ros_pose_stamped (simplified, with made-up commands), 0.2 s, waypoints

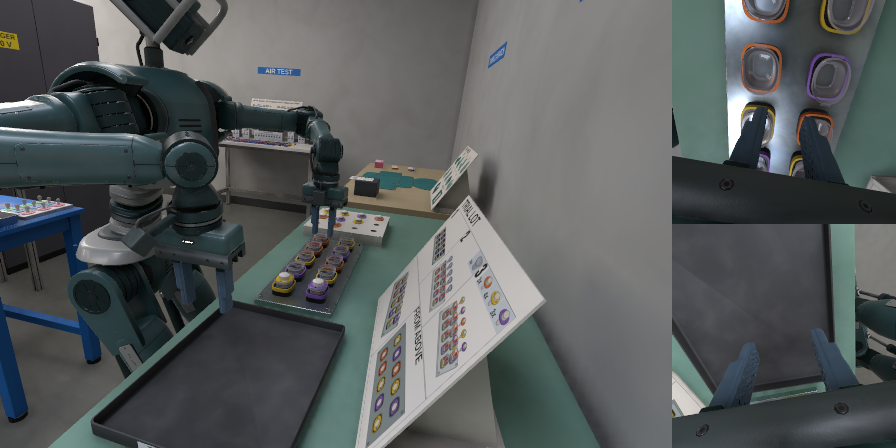R 282 -395 131, 2 11 -99, -98 21 0, 50. L 424 42 98, 0 -1 -100, 95 -30 0, 32. Base. Camera 468 -856 414, -1 95 -31, 100 3 7
right_pose: {position: {x: 0.2821, y: -0.3952, z: 0.1306}, orientation: {x: -0.627, y: 0.777, z: 0.035, w: 0.043}}
right_gripper: {position: 0.0505}
left_pose: {position: {x: 0.4244, y: 0.0423, z: 0.0980}, orientation: {x: 0.807, y: 0.590, z: -0.004, w: 0.002}}
left_gripper: {position: 0.0321}
base: {forward: 0.0000, left: 0.0000, turn_left: 0.000}

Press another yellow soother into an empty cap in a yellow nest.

right_pose: {position: {x: 0.2820, y: -0.3952, z: 0.1306}, orientation: {x: -0.627, y: 0.777, z: 0.035, w: 0.042}}
left_pose: {position: {x: 0.4471, y: 0.1045, z: 0.0970}, orientation: {x: 0.815, y: 0.580, z: 0.000, w: 0.001}}
base: {forward: -0.0002, left: 0.0002, turn_left: 0.000}
